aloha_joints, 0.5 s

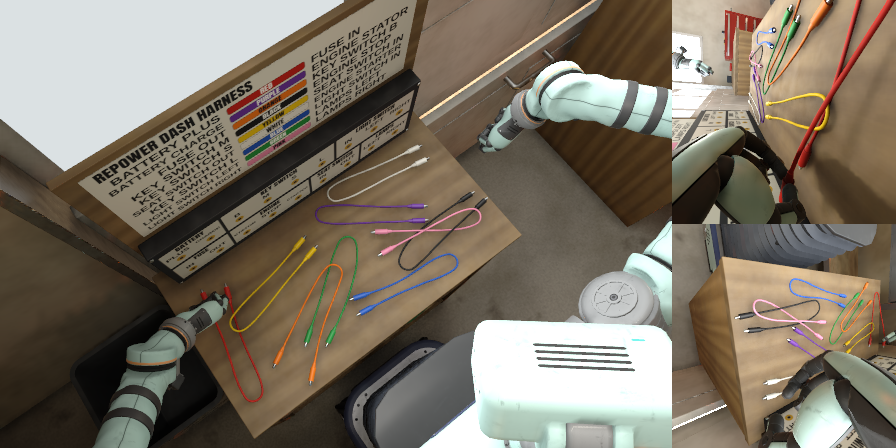R joints 60 104 -49 119 125 -69 -68, 458 -367 167, 56 -31 -77, -22 84 -50, 11, tips 14 23 90, 15 56 91, 5 37 62. L joints 102 78 -125 101 6 25 15, 536 259 41, 58 -11 -81, 16 99 -2, 2, tips 15 -28 90, 16 -48 92, 6 -38 53. Torso joints 208. Base. Camera 242 160 1075, 25 -18 -95, -60 -80 0
[1.782, 1.355, -2.185, 1.756, 0.106, 0.433, 0.255, 0.02, 0.015, -0.028, 0.090, 0.016, -0.048, 0.092, 0.006, -0.038, 0.053, 1.044, 1.816, -0.848, 2.081, 2.175, -1.205, -1.185, 0.13, 0.014, 0.023, 0.090, 0.015, 0.056, 0.091, 0.005, 0.037, 0.062, 0.208, 0.000, 0.000, 0.000]

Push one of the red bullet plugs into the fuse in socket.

[1.831, 1.254, -2.230, 1.721, 0.198, 0.287, 0.446, 0.00, 0.015, -0.037, 0.086, 0.017, -0.039, 0.087, 0.006, -0.037, 0.053, 1.044, 1.815, -0.848, 2.080, 2.174, -1.205, -1.185, 0.13, 0.014, 0.023, 0.090, 0.015, 0.056, 0.091, 0.005, 0.037, 0.063, 0.208, 0.000, 0.000, 0.000]
